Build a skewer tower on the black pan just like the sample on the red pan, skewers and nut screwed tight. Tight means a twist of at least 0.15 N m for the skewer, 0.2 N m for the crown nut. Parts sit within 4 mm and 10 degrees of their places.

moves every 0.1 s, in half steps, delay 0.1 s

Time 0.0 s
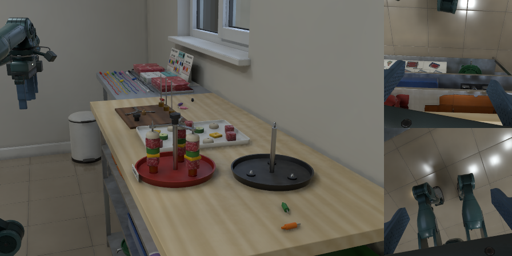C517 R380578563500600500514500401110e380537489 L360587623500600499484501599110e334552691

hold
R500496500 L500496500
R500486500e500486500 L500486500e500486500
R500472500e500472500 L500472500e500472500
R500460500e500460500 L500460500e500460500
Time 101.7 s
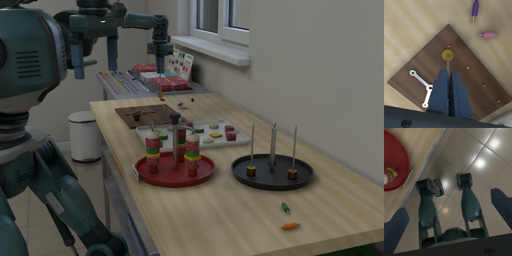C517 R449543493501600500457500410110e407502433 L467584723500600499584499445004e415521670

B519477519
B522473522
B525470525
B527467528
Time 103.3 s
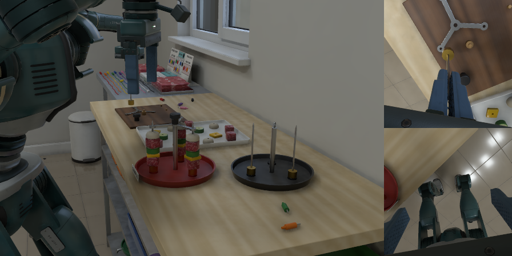C517 R479543460500600500481501402110e454502391 L439583687501600500595499467004e402521623

hold
hold
hold
L515500484500496500500
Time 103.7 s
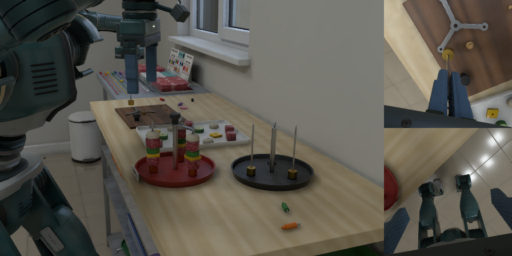C517 R479543461500600500480500402110e454502392 L439583688501600499595499467004e402521623

L535502466500492500500
L552500447500486500500
L569500432500482500500
L583502418500478500500
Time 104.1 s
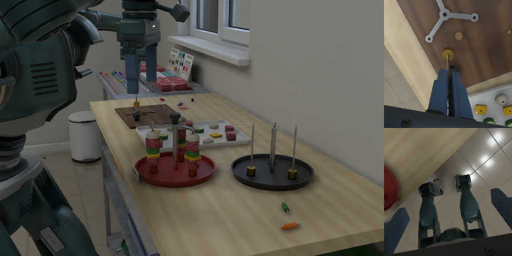C517 R479543461500600500480500402110e454502392 L447584679500600500597500475004e400519622

L591504409500476500500e510494502
L595504404500476500500
L596504406498476499500
L596504406498474499500
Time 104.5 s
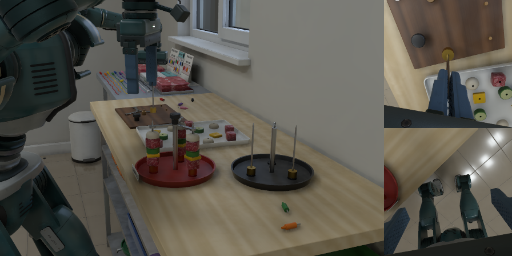C517 R479543461500600500480500402110e454502392 L467584660500600500600500492004e402517622

L597504404500474500500
L595504404500474500500e558520512
L594504406500474500500e564534512
L596502406501474498500
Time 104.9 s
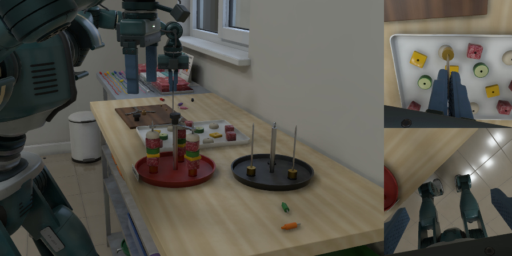C517 R479543461501600500480500402110e454502392 L488585639500600500599500511004e413518624

L596502406501474498500
L596504406500476500500
L596504406500476500500
L596504406501474498500
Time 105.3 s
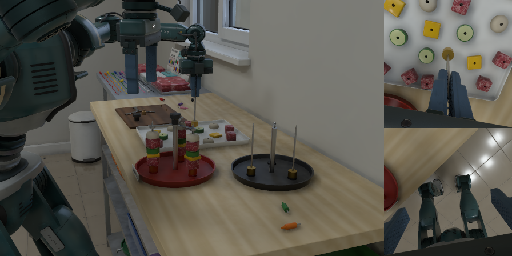C517 R479543461501600500480500402110e454502392 L508586619500600500596500529004e431528625

L597504404501474498500
L597504404501474498500
L595504404500476500500e606540442
L595502404500476500500e604528431
